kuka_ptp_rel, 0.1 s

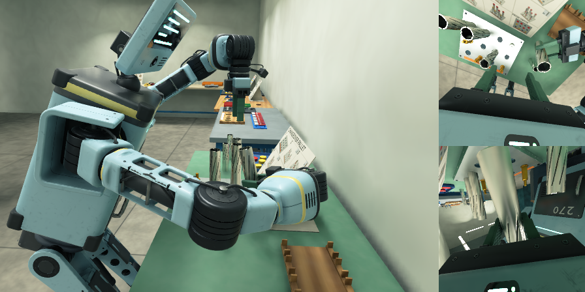R joints 100 39 -83 77 -25 87 -100, 469 -109 190, -57 78 -25, -79 -60 -11, 41. L joints 147 10 -90 84 121 -99 77, 440 0 371, 0 1 -100, 3 -100 -1, 62. Torso joints 428. Base. Camera 277 -885 542, 11 95 -29, 99 -11 2

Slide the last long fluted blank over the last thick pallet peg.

R: PTP_REL {A1 -0.95, A2 -0.97, A3 0.49, A4 2.30, A5 2.04, A6 -3.87, A7 1.76}
R: GRIP(1.1)
